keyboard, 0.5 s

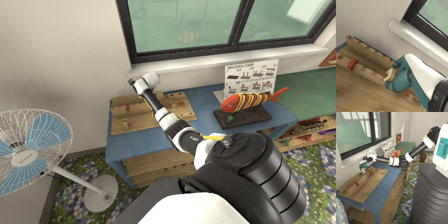R -145 584 644, -14 99 -3, -22 0 98, 23, tips 15 19 124, 16 71 125, 7 45 64, -9 41 57, -21 41 52. Base. Head -43 49. Camera 740, 0 76 65, 100 0 0

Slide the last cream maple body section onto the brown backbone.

> d48 r86 w15 q9 x15 little 0 1 -1
